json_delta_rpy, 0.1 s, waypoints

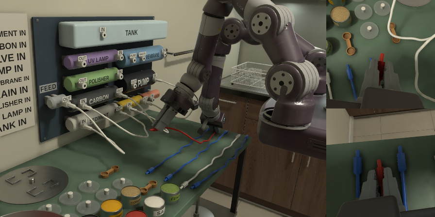R 389 -186 880, 6 -65 -75, -100 -10 1, 12. L 425 237 1019, 29 56 -77, 90 -44 2, 11. Base. Camera -69 1041 1398, 49 -81 -32, -85 -53 6

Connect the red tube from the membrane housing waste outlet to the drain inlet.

{"right": {"position": {"x": -0.3, "y": 4.9, "z": 60.0}, "rotation": {"roll": -0.2, "pitch": 3.6, "yaw": 7.6}, "grip": 0.00}, "left": {"position": {"x": 24.9, "y": -15.2, "z": 34.5}, "rotation": {"roll": 0.1, "pitch": -0.2, "yaw": -8.1}, "grip": 0.00}, "base": {"forward": 0.0, "left": -0.1, "turn_left": 0.0}}
